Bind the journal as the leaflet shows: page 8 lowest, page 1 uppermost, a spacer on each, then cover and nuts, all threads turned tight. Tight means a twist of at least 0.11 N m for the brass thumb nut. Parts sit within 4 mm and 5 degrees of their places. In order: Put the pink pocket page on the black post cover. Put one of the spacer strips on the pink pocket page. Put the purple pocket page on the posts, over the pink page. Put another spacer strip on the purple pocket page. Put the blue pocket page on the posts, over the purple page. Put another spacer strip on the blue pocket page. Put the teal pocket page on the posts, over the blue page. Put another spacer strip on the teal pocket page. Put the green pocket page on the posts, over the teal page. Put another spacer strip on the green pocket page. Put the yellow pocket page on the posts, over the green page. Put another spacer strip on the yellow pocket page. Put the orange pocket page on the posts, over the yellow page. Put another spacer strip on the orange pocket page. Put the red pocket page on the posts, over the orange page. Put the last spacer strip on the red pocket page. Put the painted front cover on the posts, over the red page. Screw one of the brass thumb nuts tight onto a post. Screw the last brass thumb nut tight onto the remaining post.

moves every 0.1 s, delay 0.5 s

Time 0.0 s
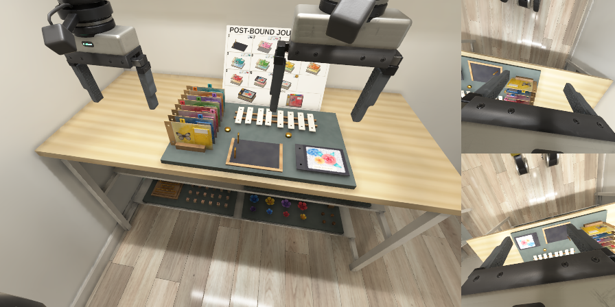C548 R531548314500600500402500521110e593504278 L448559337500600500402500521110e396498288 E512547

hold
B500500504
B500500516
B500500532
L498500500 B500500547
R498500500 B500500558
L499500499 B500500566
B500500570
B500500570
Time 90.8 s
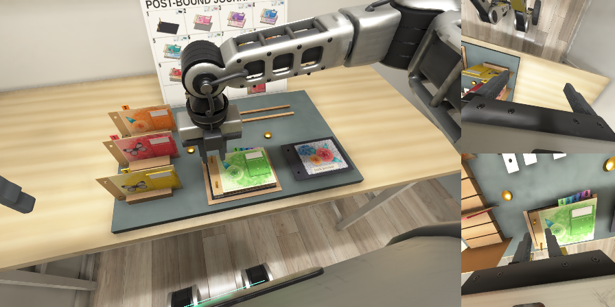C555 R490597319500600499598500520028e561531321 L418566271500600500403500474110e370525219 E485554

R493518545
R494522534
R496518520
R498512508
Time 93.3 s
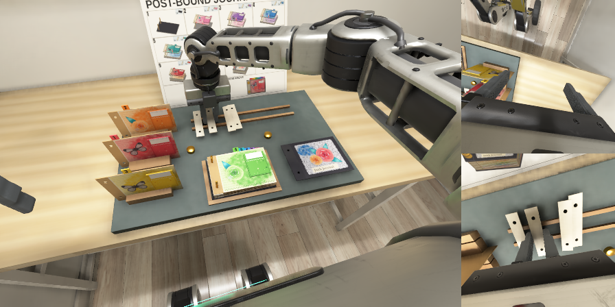C555 R485609357500600500598500520021e546539321 L418566271500600500403500474110e370525219 E485554

R507495440
R506502444
R505506452
R503509468
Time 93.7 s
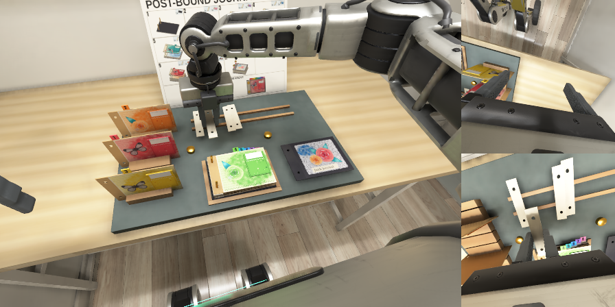C555 R487598338500600501598500520021e557533322 L418566271500600500403500474110e370525219 E485554

R501508485
R500505495
hold
hold
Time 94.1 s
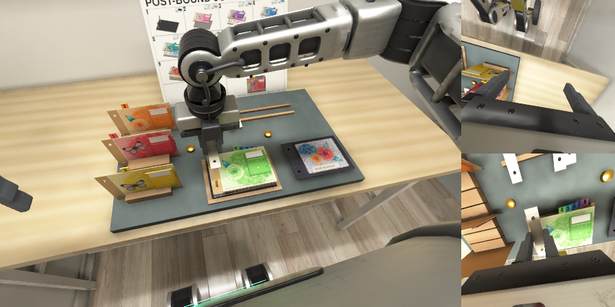C555 R490596314500600501598500520021e560530322 L418565271500600500403500474110e370524219 E485554

hold
hold
R500505500
R500509501
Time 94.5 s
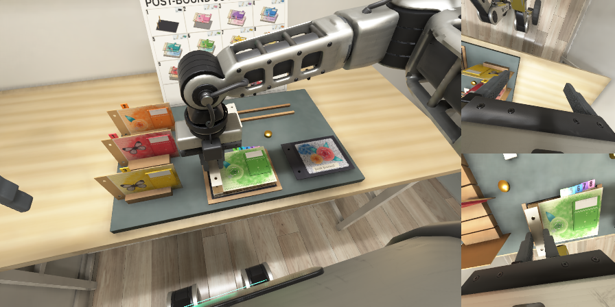C555 R490599310500600500598500520021e560531321 L418565271500600500403500474110e370524219 E485554

R500510501
R499509501
R501506499
R502503499
R502503499
R499503500
R499502501
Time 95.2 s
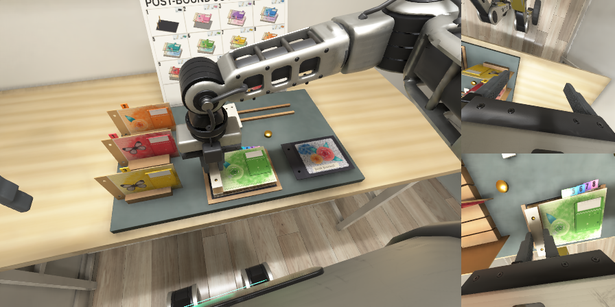C555 R490602311500600500598500520021e560534321 L418565271500600500403500474110e370524219 E485554

hold
hold
hold
R501505499
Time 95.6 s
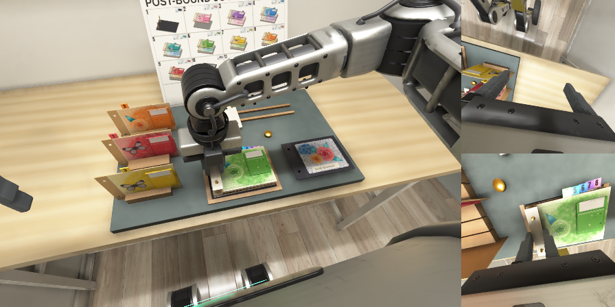C555 R490604310500600500598500520021e560534321 L418565271500600500403500474110e370524219 E485554

R502509499
R501507499
R501503499500500500510
R501501499500500500509
hold
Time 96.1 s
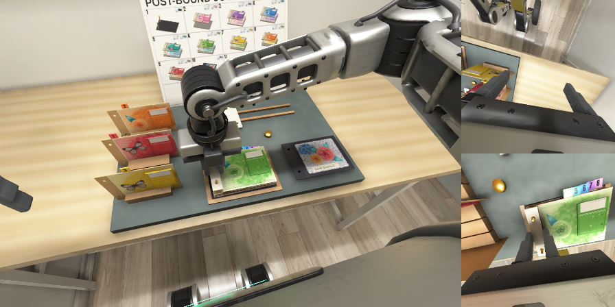C555 R490604311500600500598500520021e560535321 L418565271500600500403500474110e370524219 E485554

hold
R500499500
R499492500500499501500
R499485500499497503490
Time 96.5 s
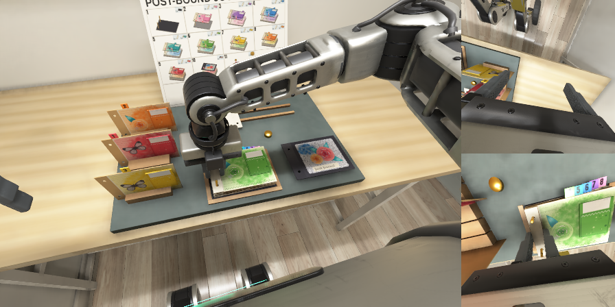C555 R491606310500600500598500520031e560536321 L418565271500600500403500474110e370524219 E485554

R498481500499490508500
R498481499498482513500
R496483499498476518500
R495487498499473521500
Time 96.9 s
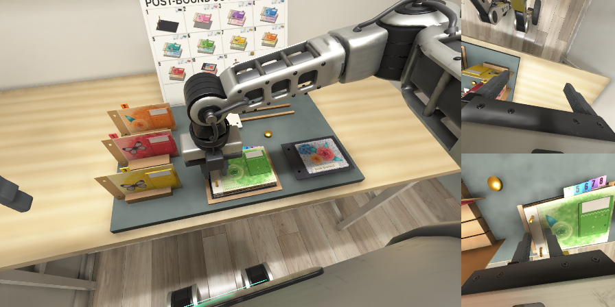C555 R491605310500600500598500521030e560535321 L418565271500600500403500474110e370524219 E485554

R495490497501472523500
R495491497504473524500
R494492497506475524500
R493493497508476525500
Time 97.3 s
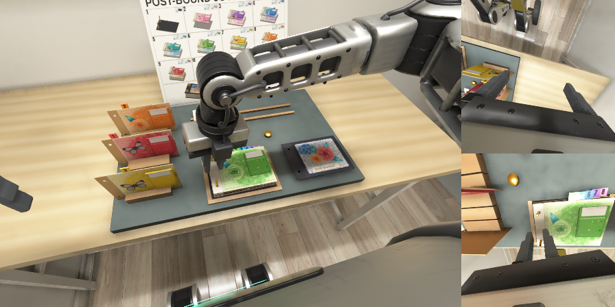C555 R489597310482598496588518543020e570534320 L418565271500600500403500474110e370524219 E485554

R492493497511477526500e525512484
R492494497513479526500e522510485
R492494497515480527500e519514484
R491495497517482527500
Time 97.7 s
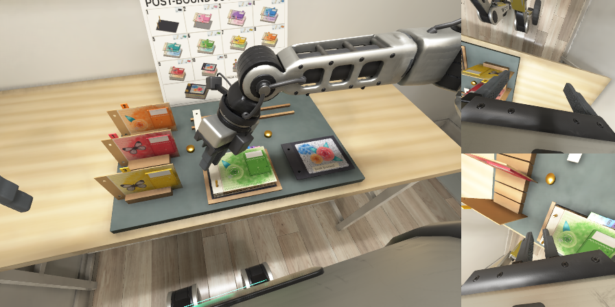C555 R487593309453587487554540574020e585538314 L418565271500600500403500474110e370524219 E485554

R490496497519485526500
R490497497520487525500
R487500497518490522500
R485502496514493518500
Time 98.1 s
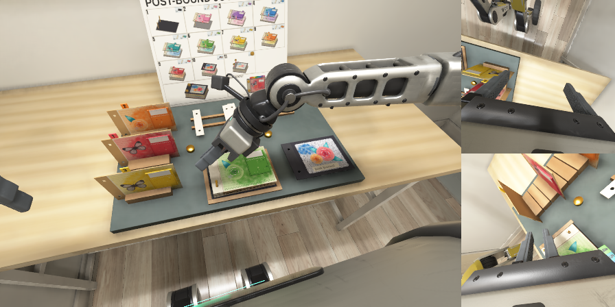C555 R484590307427566482512537592020e594544307 L418565271500600500403500474110e370524219 E485554

R487503496509495511500
R491503497
R495501499
hold
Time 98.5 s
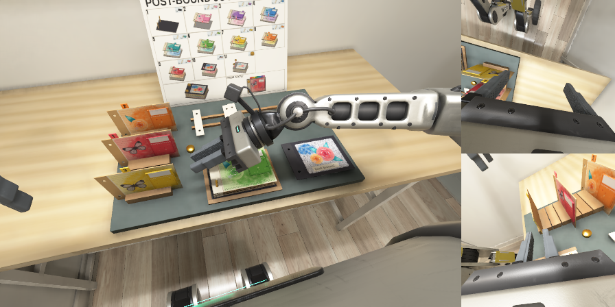C555 R479589306411542482484510598020e597555300 L418565271500600500403500474110e370524219 E485554

hold
hold
R494503498
R487505497501500501500
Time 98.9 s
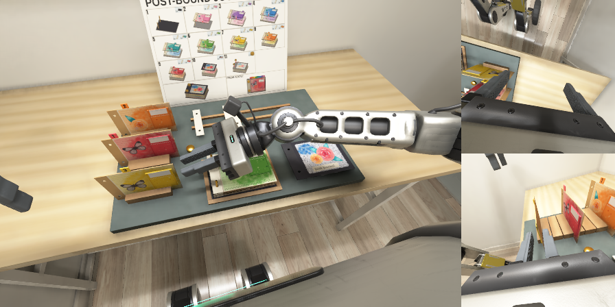C555 R475590305408534481480500598020e595560299 L418565271500600500403500474110e370524219 E485554

R482506496
R481508496500500500500
R482507496
R485506497
R491503498
